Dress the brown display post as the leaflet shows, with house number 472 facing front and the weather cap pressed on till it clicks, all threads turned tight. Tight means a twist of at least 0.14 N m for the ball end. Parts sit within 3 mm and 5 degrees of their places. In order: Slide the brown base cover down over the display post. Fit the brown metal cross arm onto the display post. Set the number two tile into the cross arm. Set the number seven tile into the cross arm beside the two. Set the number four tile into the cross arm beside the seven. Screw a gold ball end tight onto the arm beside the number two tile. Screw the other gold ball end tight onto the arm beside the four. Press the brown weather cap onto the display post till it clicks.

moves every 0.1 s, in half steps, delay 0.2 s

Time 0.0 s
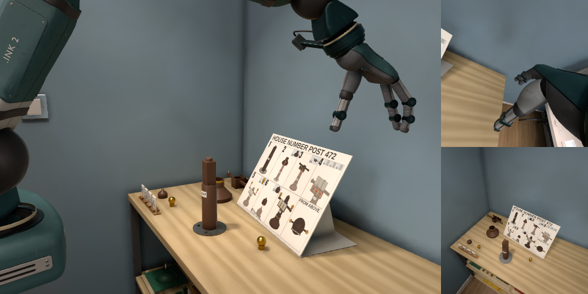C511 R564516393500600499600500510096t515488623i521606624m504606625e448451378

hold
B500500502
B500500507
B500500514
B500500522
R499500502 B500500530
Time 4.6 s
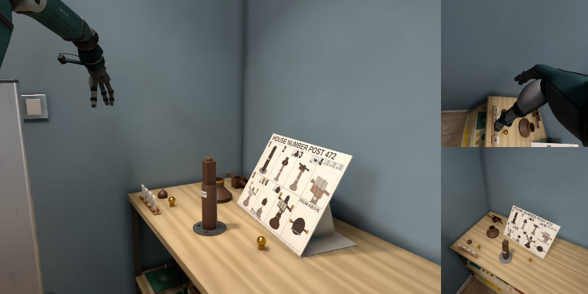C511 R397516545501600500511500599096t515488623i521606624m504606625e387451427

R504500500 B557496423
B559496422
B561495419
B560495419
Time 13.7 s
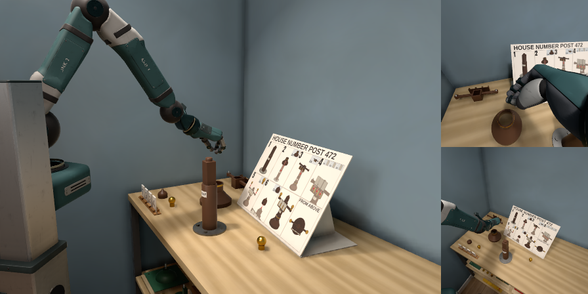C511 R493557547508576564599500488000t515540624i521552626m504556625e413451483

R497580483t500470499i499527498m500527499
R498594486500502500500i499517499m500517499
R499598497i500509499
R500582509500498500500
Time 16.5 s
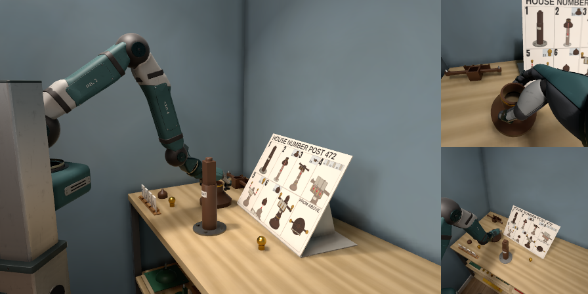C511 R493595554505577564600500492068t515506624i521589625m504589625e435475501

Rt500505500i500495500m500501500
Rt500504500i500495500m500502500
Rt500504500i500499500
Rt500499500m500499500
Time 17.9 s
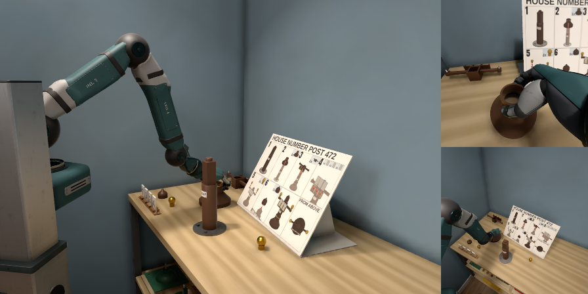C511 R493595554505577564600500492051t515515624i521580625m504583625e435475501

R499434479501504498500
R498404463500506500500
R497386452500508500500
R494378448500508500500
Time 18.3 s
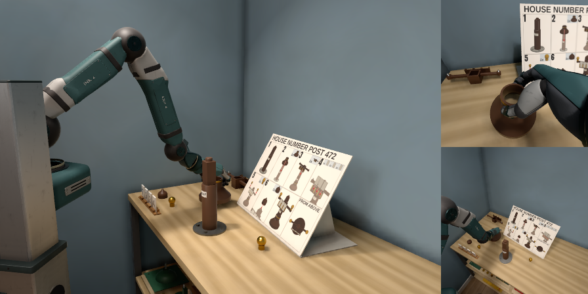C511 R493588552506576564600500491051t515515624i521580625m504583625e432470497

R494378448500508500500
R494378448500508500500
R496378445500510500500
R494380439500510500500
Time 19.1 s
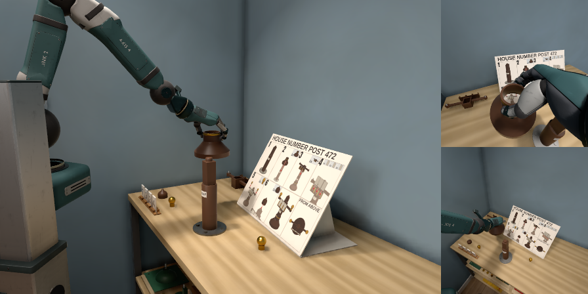C511 R491539529515576563597500477051t515515624i521580625m504583625e396443469

R490500382498524499500
R491534394499524502500
R495552424499518502500
R500556458
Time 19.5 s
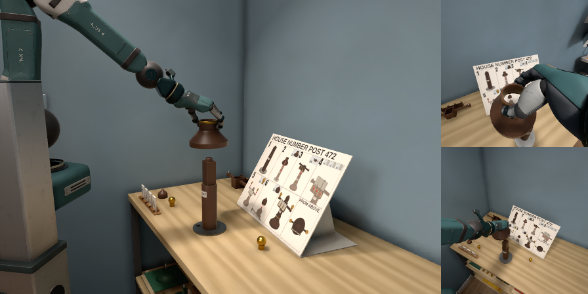C511 R489530507525576560593500462051t515515624i521580625m504583625e380442461

R502544483
R501522494
hold
hold
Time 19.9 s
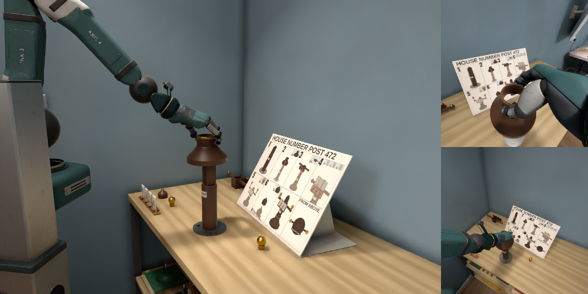C511 R489540497529577558589500455051t515515624i521580625m504583625e385442462

R501498498500500500500
hold
hold
hold
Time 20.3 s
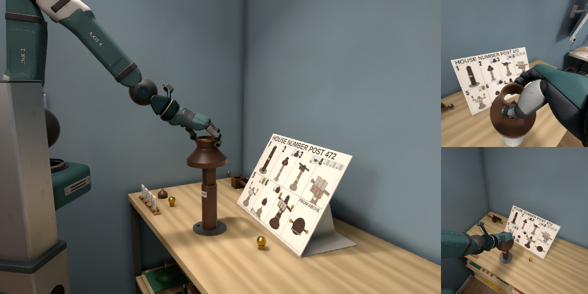C511 R489541497529577557589500455051t515515624i521580625m504583625e385442462

R502500501
hold
hold
hold
R503514499499500502500
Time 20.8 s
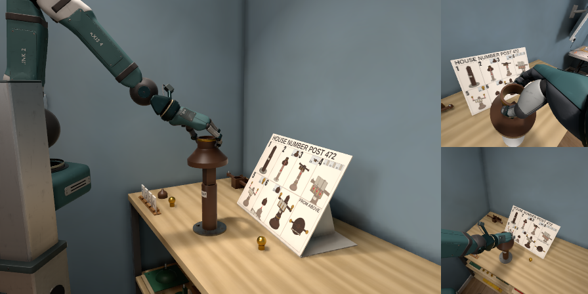C511 R489541497529577557589500455051t515515624i521580625m504583625e385442462

R506532501496498503500
R508554502
R506568501
R503580499499500502500
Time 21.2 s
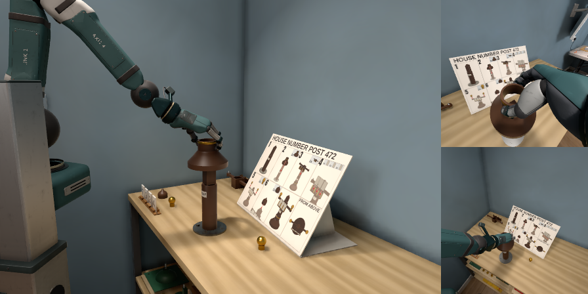C511 R490544497528578557589500455051t515515624i521580625m504583625e389442463

R501586498
R501578498
R498566499
R498558499
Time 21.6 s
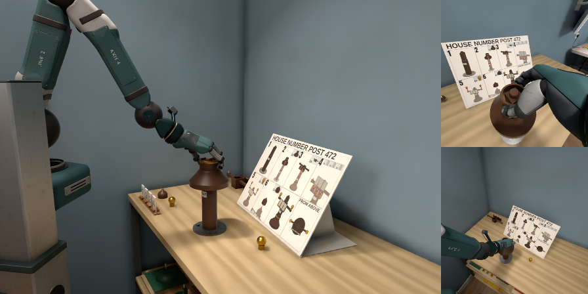C511 R491560497527578556590501456051t515515624i521580625m504583625e405446467

R498558499
R501570498
R501582498
R500584500
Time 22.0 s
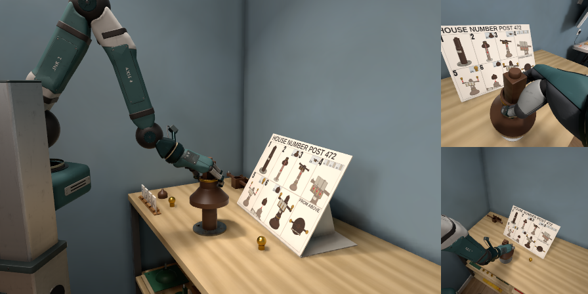C511 R491574497527578556590501456051t515515624i521580625m504583625e420452470

R498574499
R498552499
R499532497
R498514499t503519497m500495500
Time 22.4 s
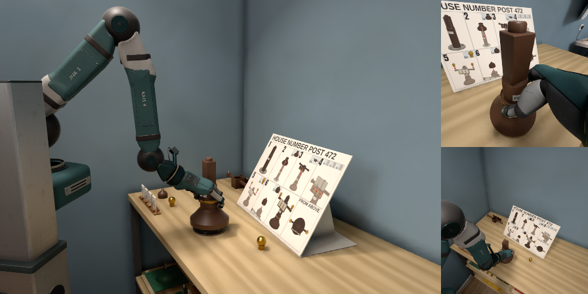C511 R491591497527578556590501456051t515515624i521580625m504583625e436464474

hold
R500500500
hold
Rt501514498i500490499m500496500
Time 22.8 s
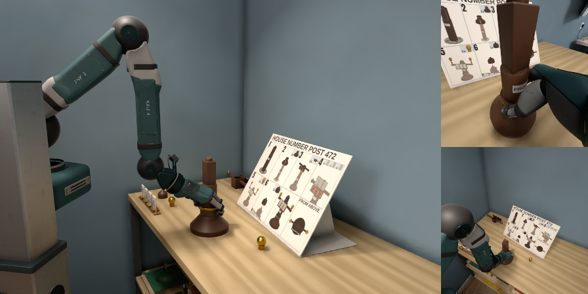C511 R490595497527578556590501456051t515515624i521580625m504583625e440468475

Rt500505500i500497500m500499500
Rt500499500i500501500m500501500
Rt500497500i500503500m500503500
Rt500496500i500505500m500505500
Rt500484500i500514500m500514500
Rt500487500i500511500m500509500
Rm500504500
hold
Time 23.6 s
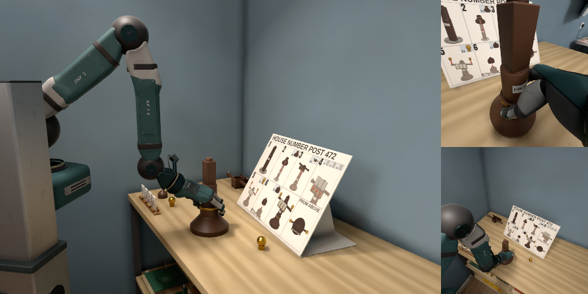C511 R491595497527578556590501456066t515507625i521588626m504590626e440468475

hold
R500496500
R500474500
R502442501496498498500
R501402503493492497500
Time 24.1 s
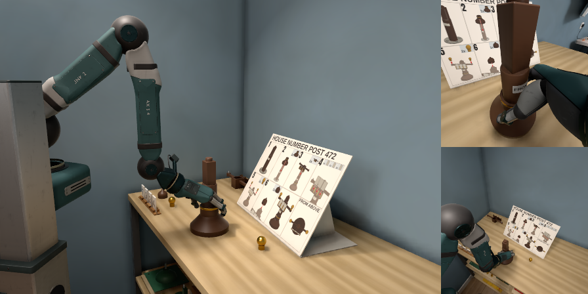C511 R491595497527578556590501456080t515499625i521594625m504594626e440468475

R501372507488488497500
R503356517485484495500
R505356531483478494500
R511366561481470493500
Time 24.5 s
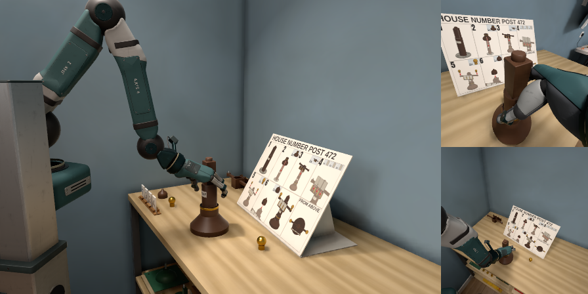C511 R491576497526580554592497460080t515499625i521594625m504594626e422453471

R515380594481462493500
R517410626481456493500
R516440650482454491500
R516468663485454490500
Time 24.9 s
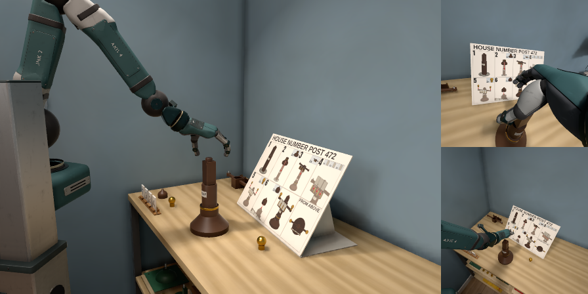C511 R493548508520586547597488480080t515499625i521594625m504594626e397444467

R514488669486458491500
R512498668489460490500
R513506666490462489500
R523518660488464488500
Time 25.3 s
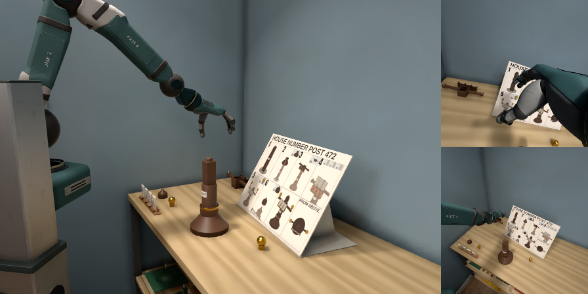C511 R496540539511591540597482514080t515499625i521594625m504594626e403446474

R537534649486468487500
R555556629487474485500
R569576605489480486500
R581592575489486486500
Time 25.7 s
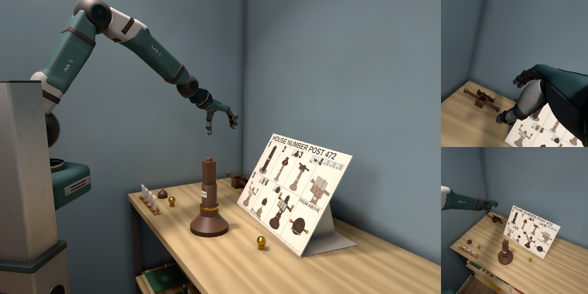C511 R501542571509594533589477540080t515499625i521594625m504594626e415455490

R589600550489490486500
R593606534490492484500
R594608526491494487500
R590608521491494487500
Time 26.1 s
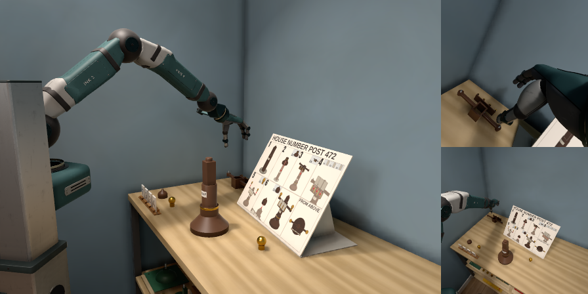C511 R517559588514596525581474553080t515499625i521594625m504594626e431474505

R583608518493494488500
R557594510495496491500
R528574502
R510542498
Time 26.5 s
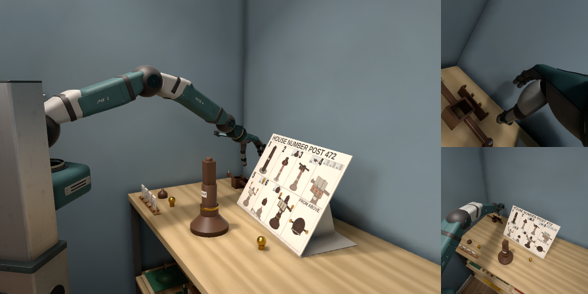C511 R536580593521596519576472559080t515499625i521594625m504594626e443501512

R504520497501500498500
hold
hold
hold
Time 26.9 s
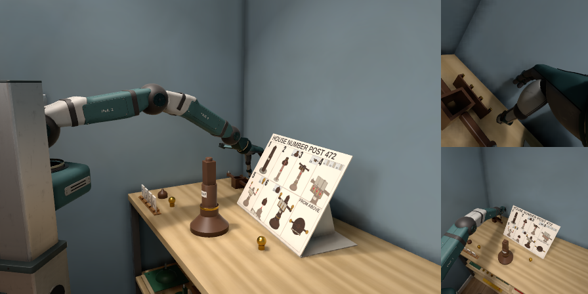C511 R540589593523596518575471560080t515499625i521594625m504594626e446511513

hold
hold
R497502501
hold
hold
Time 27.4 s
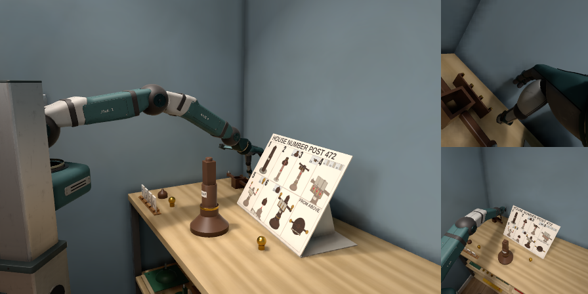C511 R540590593523596518575471560080t515499625i521594625m504594626e446511513

hold
R500520500
R500540500
R491550496
R478544491
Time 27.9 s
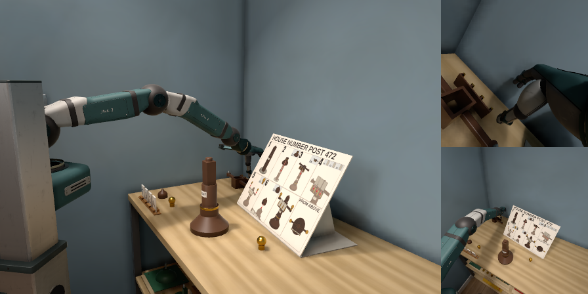C511 R539591593523596518575471560080t515499625i521594625m504594626e446512513

R460526485499498502500
R448510484
R440500486501496498500
R437498492503494495500
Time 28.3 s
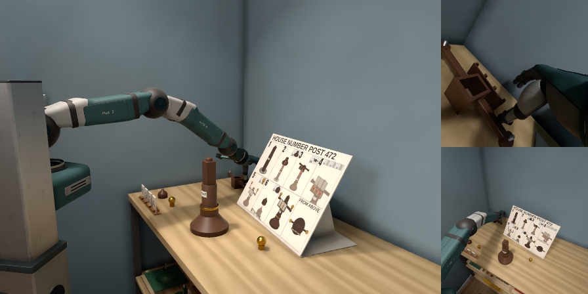C511 R535600592522596518574471560080t515499625i521594625m504594626e446513514

R436498500502494496500
R438500510500492500500
R439500520499492502500
R441500525499492502500
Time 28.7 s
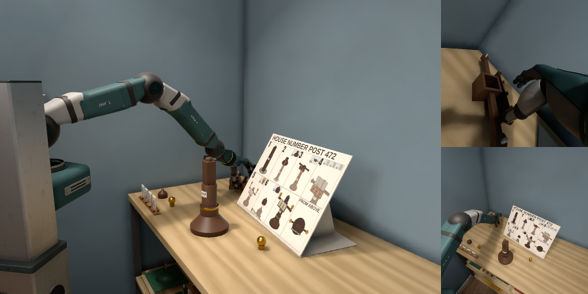C511 R522600590524595521571468563080t515499625i521594625m504594626e442501514

R442500532500490500500
R446500538500490500500
R451500545500490500500
R459500549499490502500
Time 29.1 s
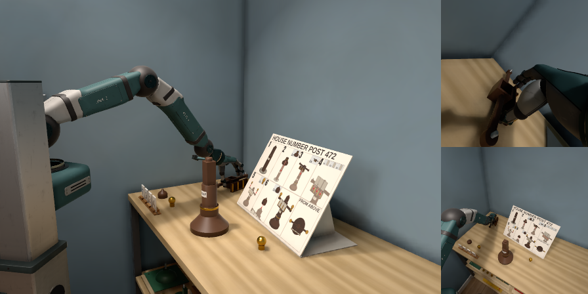C511 R510600595522595522567469567080t515499625i521594625m504594626e437497517

R465500554499492502500
R471500559502492501500
R478500560500492500500t501501500
R484500561500492500500
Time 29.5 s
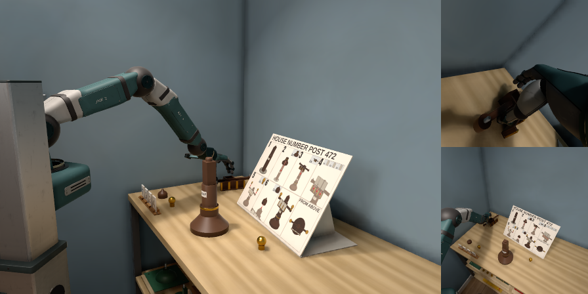C511 R501600605520595523563469572080t515499624i521594625m504594626e433498521

R494500555
R498500546503496499500
R500500527
hold
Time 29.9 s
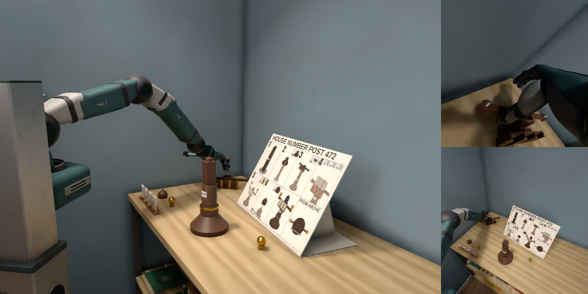C511 R498600617519595524559470575080t515499624i521594625m504594626e431504526

R500498500500500500500
hold
hold
R503500508
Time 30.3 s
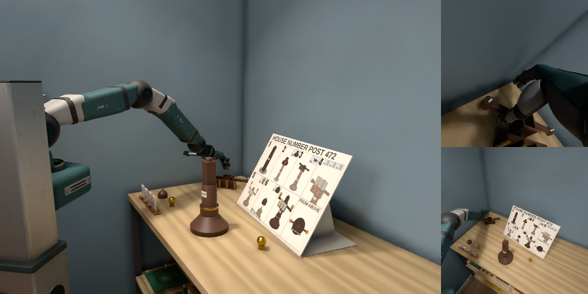C511 R498600620519595525558469575080t515499624i521594625m504594626e431507527

R505502513
R503502512
R500498504
R498484495
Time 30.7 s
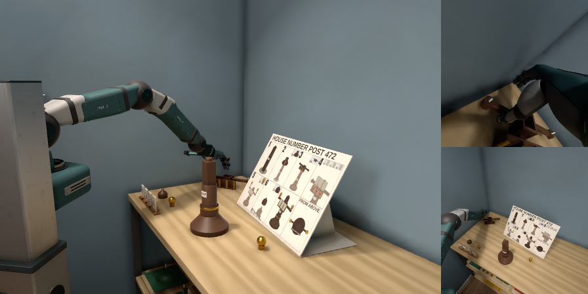C511 R498600622519595525558469576080t515499624i521594625m504594626e431508527

R497470488498500499500
R504456482491498500500
R516452477481496502500
R529476463467492504500
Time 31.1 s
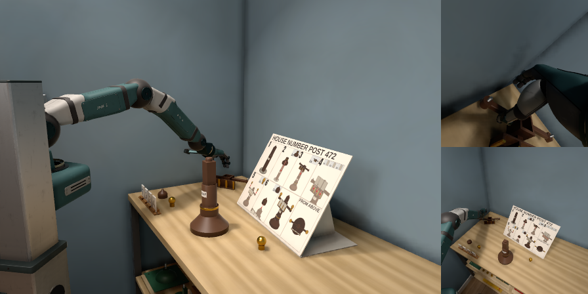C511 R498597621519595524558469576080t515499624i521594625m504594626e431506527

R538508449456488508500
R533522454461488508500
R524516465473490505500
R511506481488494503500
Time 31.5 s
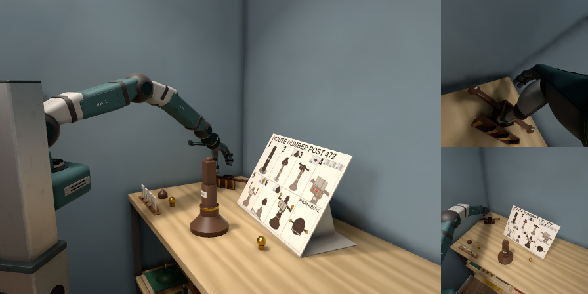C511 R503593613515599505554488583080t515500624i521594625m504594626e433503524

R503502493
hold
R500500500500500500500
R501502498
